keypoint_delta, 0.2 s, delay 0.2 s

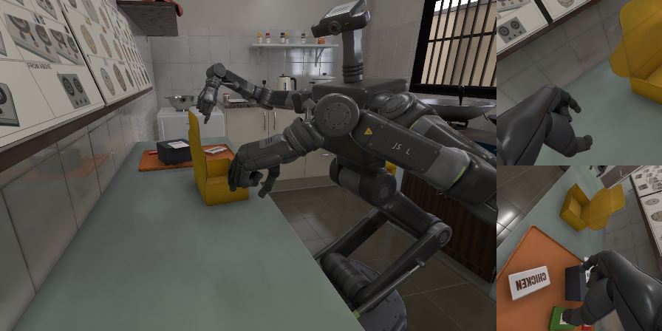R -185 191 1190, -29 96 2, 3 3 -100, 49, tips 15 3 124, 15 91 125, 6 44 75, -10 40 66, -21 39 59. L -3 224 507, -24 95 21, 97 24 2, 28, tips 14 -17 124, 15 -77 125, 7 -44 74, -10 -41 66, -21 -39 60. Base. Camera 1169, 0 33 95, 100 1 0

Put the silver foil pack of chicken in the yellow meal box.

R518527502497503480534504495t500500500i500500500m500500500l500500500 L500500500505501500496499499t500500500i500500500m500500499l501500499 B500500500
